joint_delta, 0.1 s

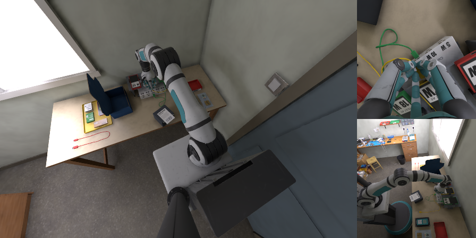R joints -4 59 62 2 68 10, 706 55 955, -17 2 -98, 98 -13 -17, 15, tips 0 -14 147, 13 -4 146, 11 12 147, -11 12 147, -13 -4 147. Torso joints 766. Base. Camera 1 159 1692, 41 -21 -89, -44 -90 0

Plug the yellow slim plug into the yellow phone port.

R499500499500501501507t500500500i500500500m467496483r534494482l499500500 B500500500
